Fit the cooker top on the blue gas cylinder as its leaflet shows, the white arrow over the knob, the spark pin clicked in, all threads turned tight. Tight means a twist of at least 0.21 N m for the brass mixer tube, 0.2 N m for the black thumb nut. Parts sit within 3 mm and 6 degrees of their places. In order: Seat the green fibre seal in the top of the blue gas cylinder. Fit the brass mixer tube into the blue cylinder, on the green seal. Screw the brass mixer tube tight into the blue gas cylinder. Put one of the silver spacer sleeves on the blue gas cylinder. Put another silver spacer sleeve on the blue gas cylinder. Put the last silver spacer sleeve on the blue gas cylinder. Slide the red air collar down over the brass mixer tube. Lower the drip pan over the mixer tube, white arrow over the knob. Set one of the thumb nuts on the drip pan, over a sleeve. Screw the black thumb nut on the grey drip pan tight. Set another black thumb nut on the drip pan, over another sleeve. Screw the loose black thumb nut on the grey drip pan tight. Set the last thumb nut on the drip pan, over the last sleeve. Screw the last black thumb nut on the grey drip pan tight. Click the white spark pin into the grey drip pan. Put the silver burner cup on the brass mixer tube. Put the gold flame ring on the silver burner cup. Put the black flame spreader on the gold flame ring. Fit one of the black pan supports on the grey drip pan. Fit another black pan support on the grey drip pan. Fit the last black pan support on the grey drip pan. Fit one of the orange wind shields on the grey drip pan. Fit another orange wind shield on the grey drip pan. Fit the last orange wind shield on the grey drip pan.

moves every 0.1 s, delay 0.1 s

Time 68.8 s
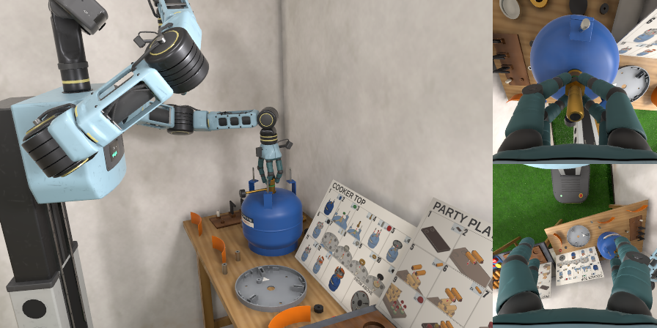C518 R455529511499600500491500600112t519434631i519566631m481566631r481434631e468509444 L514624595500600500543500410008t519512631i519488631m481488631r481513631e437569603

Lt500486493i500521489m500520490r500479489
L499498499500512500500t500487494
L499498499500533500500t499492497i500514494m500512495r500486494e502494501
L499498499500553500500m500511495
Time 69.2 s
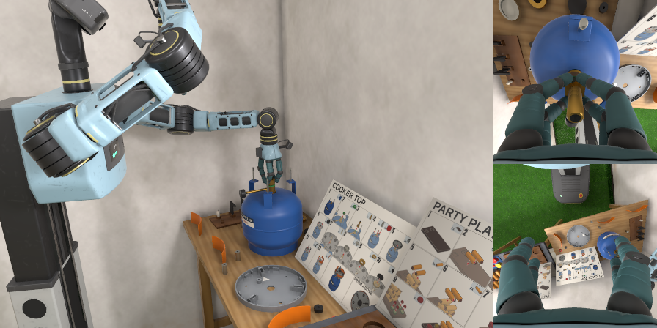C518 R455529511499600500491500600112t519434631i519566631m481566631r481434631e468509444 L514624595500600500532500405004t519510630i519489631m481490630r481511630e437569603

L499498499500565499500
L498498499500569499500t499491496i500516492m500513494r500484492
L498498499500570500500t500489495i500518491m500516492r500482491
L498498499500570500500t500488495i500520490m500517492r500480490
